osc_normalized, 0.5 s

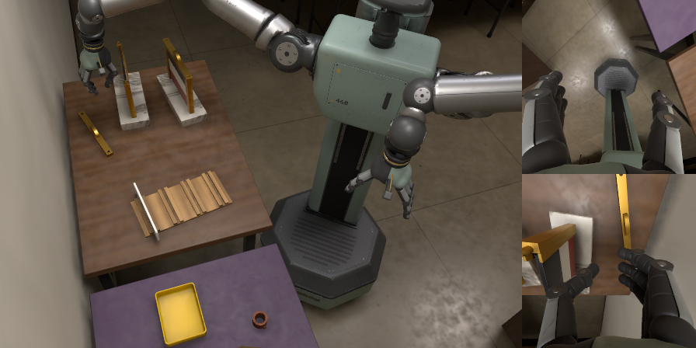R 219 -833 169, 6 -7 -100, 78 -63 9, 28, tips 0 -24 145, 23 21 147, 0 21 146, -23 22 147. L 394 114 281, 0 0 -100, 0 -100 0, 126, tips 0 76 145, 23 -74 147, 0 -74 147, -23 -74 147. Base. Camera 1144 39 1195, -60 -19 -78, -36 93 5

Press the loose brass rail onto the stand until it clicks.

[0.381, -0.024, -0.336, 0.036, -0.008, 0.144, 0.56, 0.000, 0.000, 0.000, 0.000, 0.000, 0.000, 0.000, 0.000, 0.000, 0.000, 0.000, 0.000, 0.000, 0.001, 0.000, 0.000, 0.000, 0.000, -1.00, 0.000, 0.000, 0.000, 0.000, 0.000, 0.000, 0.000, 0.000, 0.000, 0.000, 0.000, 0.000, 0.000, 0.000, 0.000]
